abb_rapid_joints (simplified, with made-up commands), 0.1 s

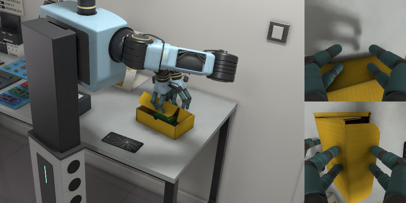R joints 81 50 -109 135 -126 75 88, 341 -133 138, 21 2 -98, -98 -7 -21, 50, tips 18 -33 131, 19 33 131, -19 33 131, -19 -34 131. L joints 61 -2 -86 50 -101 62 -37, 491 -90 46, -6 -32 -95, 10 -95 31, 44, tips 19 30 131, 19 -30 131, -19 -30 131, -19 30 131. Torso joints 790. Base. Camera -771 -1086 986, 64 59 -50, 70 -72 5
T_ROB_R: MoveAbsJ [80.6,50.1,-109.2,135.4,-126.1,75.4,88.0], v10, fine, tool0;
T_ROB_R: g_MoveTo 50.4;
T_ROB_R: Set_thumb [18.3,-33.4,131.4];
T_ROB_R: Set_index [18.6,33.2,130.8];
T_ROB_R: Set_middle [-18.6,33.3,131.2];
T_ROB_R: Set_ring [-18.6,-33.5,131.4];
T_ROB_L: MoveAbsJ [60.8,-1.8,-86.2,49.5,-100.6,62.5,-36.6], v10, fine, tool0;
T_ROB_L: g_MoveTo 43.7;
T_ROB_L: Set_thumb [18.6,30.0,130.6];
T_ROB_L: Set_index [18.6,-29.9,130.7];
T_ROB_L: Set_middle [-18.6,-30.3,130.9];
T_ROB_L: Set_ring [-18.6,30.1,131.0];
Set_torso [790.5];
Set_base [0.0,0.0,0.0];

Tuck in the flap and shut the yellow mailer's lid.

T_ROB_R: MoveAbsJ [80.5,49.7,-109.0,133.7,-125.3,74.8,86.8], v80, fine, tool0;
T_ROB_R: g_MoveTo 49.2;
T_ROB_R: Set_thumb [18.6,-32.4,130.4];
T_ROB_R: Set_index [18.6,33.0,130.8];
T_ROB_R: Set_middle [-18.6,32.4,131.2];
T_ROB_R: Set_ring [-18.6,-32.0,130.9];
T_ROB_L: MoveAbsJ [60.5,-0.8,-86.8,52.4,-101.4,62.2,-34.5], v150, fine, tool0;
T_ROB_L: g_MoveTo 44.1;
T_ROB_L: Set_thumb [18.6,30.2,130.6];
T_ROB_L: Set_index [18.6,-30.2,130.7];
T_ROB_L: Set_middle [-18.6,-30.6,130.9];
T_ROB_L: Set_ring [-18.6,30.0,130.7];
